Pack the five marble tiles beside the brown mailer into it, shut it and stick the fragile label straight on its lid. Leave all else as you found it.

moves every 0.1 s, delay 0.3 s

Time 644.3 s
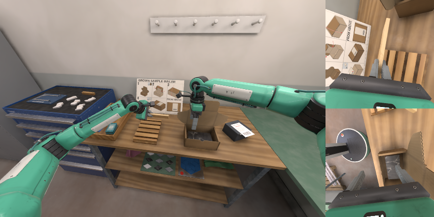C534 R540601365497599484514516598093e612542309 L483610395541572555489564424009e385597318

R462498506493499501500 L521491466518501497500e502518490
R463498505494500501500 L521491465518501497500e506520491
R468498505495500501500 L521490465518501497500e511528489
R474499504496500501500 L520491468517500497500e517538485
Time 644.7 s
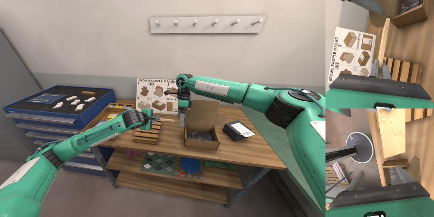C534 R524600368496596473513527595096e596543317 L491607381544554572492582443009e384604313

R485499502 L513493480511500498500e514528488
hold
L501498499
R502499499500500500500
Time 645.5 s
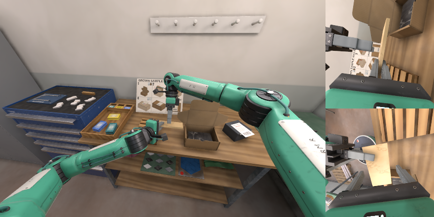C534 R510599371495594466513534593096e578546322 L500604368546533583495594466009e389619307

R500515492
R500513493
R500508495
hold
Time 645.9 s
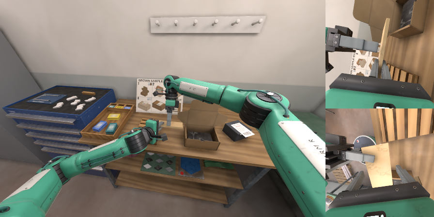C534 R510603369495594466514534593096e579548322 L500604368546532583495594466009e389619306

hold
R501499498500501500460
R501499498500501500460
R501499498500500500460
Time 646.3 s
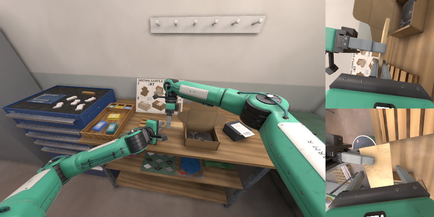C534 R510606368495594466514534593096e580549322 L500604368546532583495594466009e389619306

R501499499501500500490
R501499499501500500490
R501499499500500500490
hold
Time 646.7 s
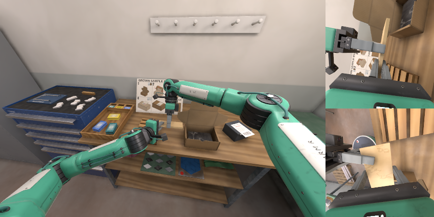C534 R510606368495594466514535593075e580549322 L500604368546532583495594466009e389619306

hold
hold
hold
L501498498500500500521
hold
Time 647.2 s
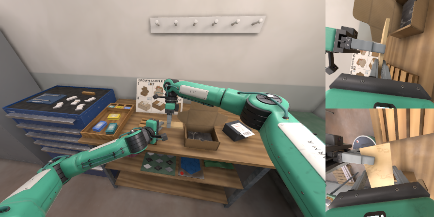C534 R510606368495594466514535593075e580549322 L500604368546532583495594466009e389619306

L501499498
hold
R504497498 L498500499
R512497497 L493499500
R522498496 L487499500
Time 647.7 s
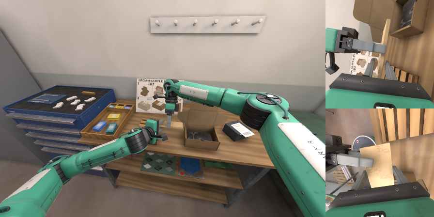C534 R510607368495594466515534593075e580550322 L500604368546532583495594466030e390619307

R532498494 L482499501
R532499494501500500500e527496492 L487499504496501500500
R526501496503500500500 L501497509489502498500e499484512
R520503498505499500500 L512495513483503497500
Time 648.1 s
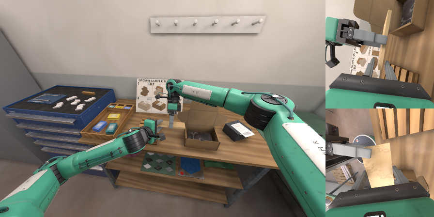C534 R514606367495594466514534593075e585549321 L497604368546532583495594466030e387618305

R521504499507499499500 L516496515481504497500
R523504499507500499500 L516495514481504497500
R525504498508500499500 L515494512482504497500
R525505498508500499500 L515494512482504497500
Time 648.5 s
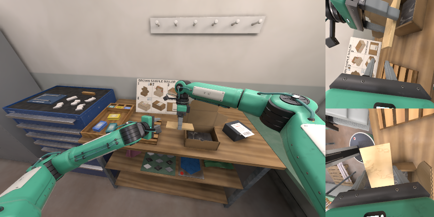C534 R525608366495595470514530594075e595548318 L496603372549542576497588453030e385612308

R525505498507500499500 L515494512481504497500e518486520
R525506501506500499500 L515494512481504497500
R524506503506500499500 L515493513482504497500
R524507504506500499500 L515493513482504497500
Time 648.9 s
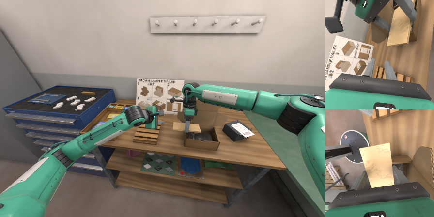C534 R535611366497598481514519597075e606547313 L502602378556558559497573431030e391607317

R523508506505500499500 L514492512481504497500
R523508507504500499500 L514493512481504497500
R522508508504500499500 L514493512482504497500
R521508508504500499500 L514492512482504497500
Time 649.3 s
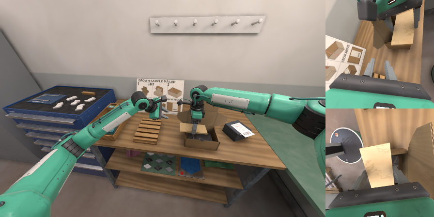C534 R545614367498599490514510598075e614547309 L508599384562569538495551414030e400602324

R519507507504500500500 L514491511482503497500
R517505506504500500500 L514492512482503497500
R513504504503500500500 L514491512482504497500
R508503502 L511493509486503497500
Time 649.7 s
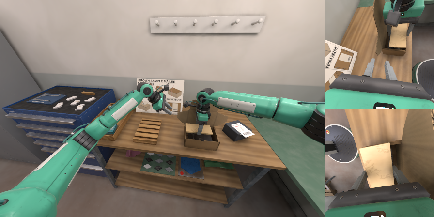C534 R555618371500600496514504599075e619549306 L514596390566573514491526404030e411598331

R504500500 L505496503493501499500
R500498499
hold
hold
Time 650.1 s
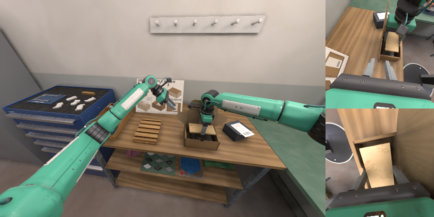C534 R560621373499600500514500599075e622551304 L520594395570571492487502401030e424593336

hold
hold
L499500500
hold
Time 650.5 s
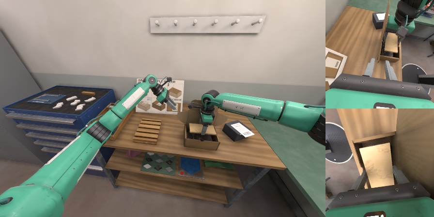C534 R561621374499600500514500599075e622551304 L520593395570571491487500401030e425592336

hold
hold
R500512499e496503503
R499525499e496511504
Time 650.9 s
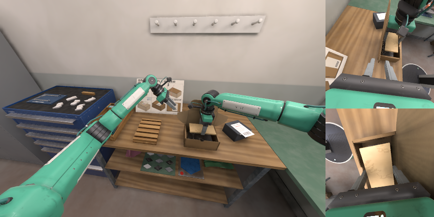C534 R561621373499600500514500599075e622551304 L520594395570571491487500401030e425592336

R499531499e495515505
R500528499e496515504
R500521498e497514503 Le501498501
R500513499501500500510
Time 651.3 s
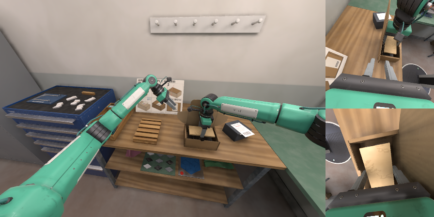C534 R561628374499600499514501599075e621553305 L520593395570571491487500401030e425593336

R499505499501500500509
hold
hold
hold
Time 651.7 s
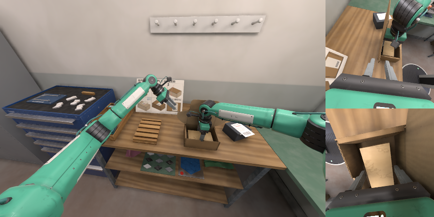C534 R561636374499600500514500599085e621557305 L520593395570571491487500401030e424592336

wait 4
L499498498
hold
hold
L500499499
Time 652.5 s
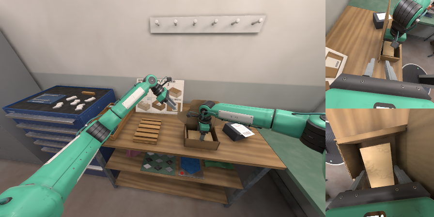C534 R561637374500600500514500599084e621557305 L520593395570571491487500401030e424592336

hold
R500490499
R500474499
R504460498500500501489
R510455496501500505500
R519455495501500509472 L505500497
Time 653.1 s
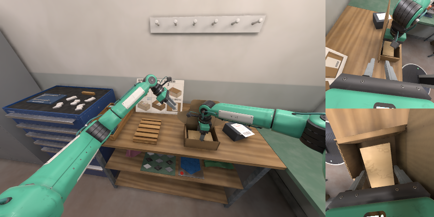C534 R561636374500600500514500599084e621557305 L520593395570571491487500401030e424592336

R527457493502500513500 L514502496
R531460492502500515482 L523505495
R532461492502500516500e529497469 L528507494500499500500
R533464496502500517485e524501473 L528509494
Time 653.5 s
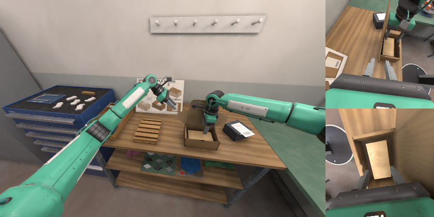C534 R565618373493600501514500599056e628551300 L520593395570571491487500401030e425592336

R535470504502500517500 L523512494
R538481512502500517487 L518514496
R540488518502499518500 L516515497
R539494524502500518491 L515514497
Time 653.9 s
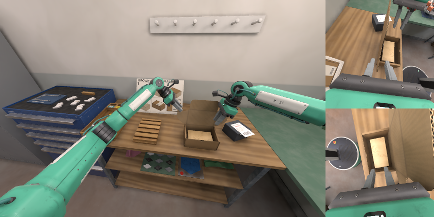C534 R578602371470595505514500599023e640550286 L531596393570571491488500401030e431593337

R535497530503500517500 L514514497
R524506533503500515500 L512513497
R510519532502500511500 L512513497
R499528524501500508500 L509509498
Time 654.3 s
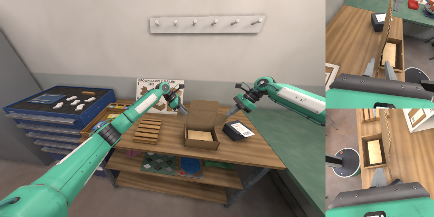C534 R595596378446584507514501599000e644556282 L539603392570571491488500401030e436596336

R494531512501500506500 L503504499
R494524502501501503500
R495510498
L499498498
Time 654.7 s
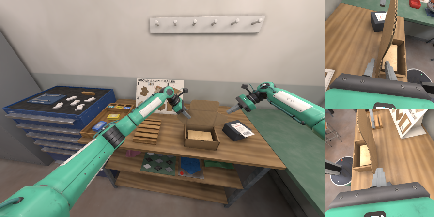C534 R602603391432573509513500599000e636564292 L544609391570571491488500401030e440598335

R498499499
L499499499500500500470
L499499499
hold
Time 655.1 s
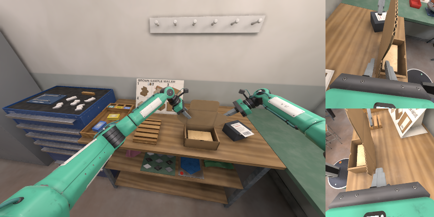C534 R600609392430570510514500599000e635568292 L544609391570571492488500401030e440598335

hold
hold
hold
hold
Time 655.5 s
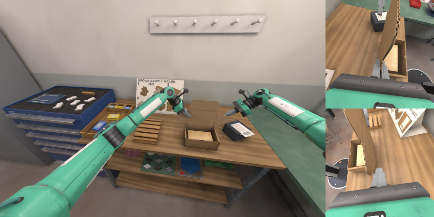C534 R601610392430571510514500599000e635568292 L544609391570571492488500401003e440598335

hold
R498498498
R497498498 L498498498
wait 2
L498498499
R499499496
R499500488
R498501480500501500500
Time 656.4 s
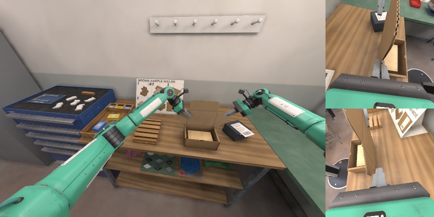C534 R600610392430571510514500599000e636568292 L544609391570571492488501401003e440598335

R496502476e516499480
R493501476500501500500
R488500478
R484500480
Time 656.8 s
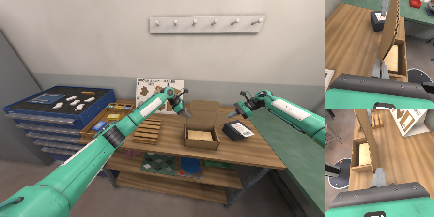C534 R600610386430571511515500599000e639569287 L544609391570571492488500401003e440598335

R480498484
R477495489
R475493495
R475491499
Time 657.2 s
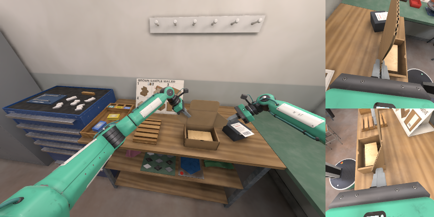C534 R595611378430571511516500599000e646568279 L544609391570571492488500401003e440598335

R476492502
R480493503
R500490498
R521484493
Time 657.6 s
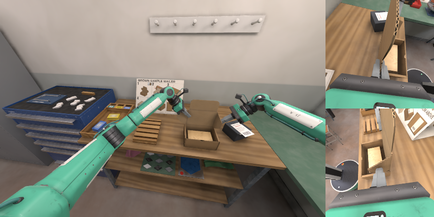C534 R586609377430571511516500599000e646567279 L544609391570571491488500401003e440598335

R529471496
R523462504e497485506
R509460520e486483522
R495466533e474486535
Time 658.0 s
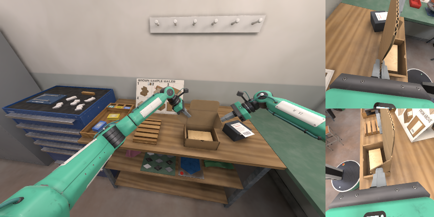C534 R589604376430571511516500599000e647566278 L544609391570571491488500401003e440598335

R480473537e467489541
R469478532e467488538
R459482521
R452484513
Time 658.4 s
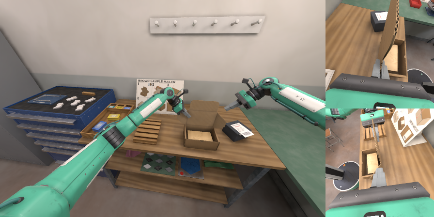C534 R591589386430570511516500599000e642560285 L544610391570571492488500401003e440598335

R448491508
R448496506
R454500499
R462500491
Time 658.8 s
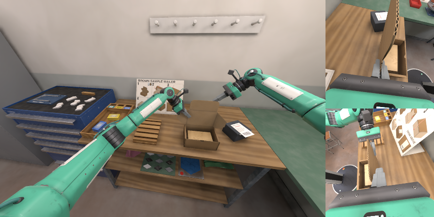C534 R574582395430571511516500599000e632556296 L544609391570571492488500401003e440598335

R476500480
R488500471
R495503467e519501482
R495508468e516502485
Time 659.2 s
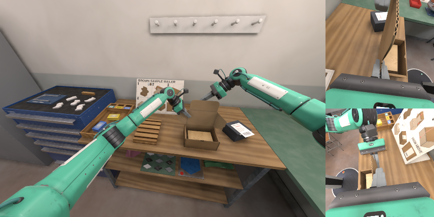C534 R556583394430571511516500599000e627555300 L544609391570571492488500401003e441598335

R494515472e513506487
R495522478
R497529486
R498531493
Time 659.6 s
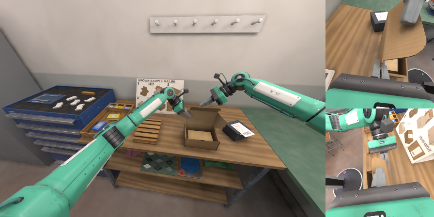C534 R554585382430571512516499599000e635555293 L544609391570571492488502401003e440598335

R500530501
R500526506
R500517506
hold
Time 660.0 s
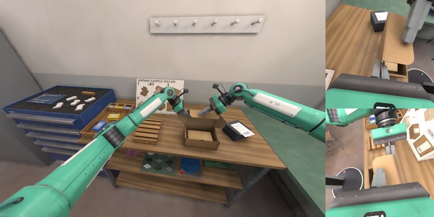C534 R553596377430570512516500599000e638560290 L544609391570571492488501401003e440598335

hold
hold
L498498499499500499520
hold
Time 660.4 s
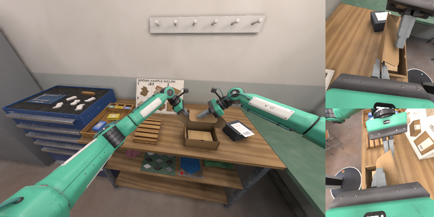C534 R554602379430570511516500599000e637563291 L544609391570571492488501401003e441598335

hold
L499500499500500500500
L493494500
L482482501
L470472504
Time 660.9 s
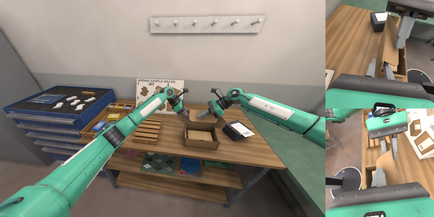C534 R554602379430570511516500599000e637563291 L544608392570571491488500401023e441598335

L465468507e480483505
L469478517
L477495531
L486518530
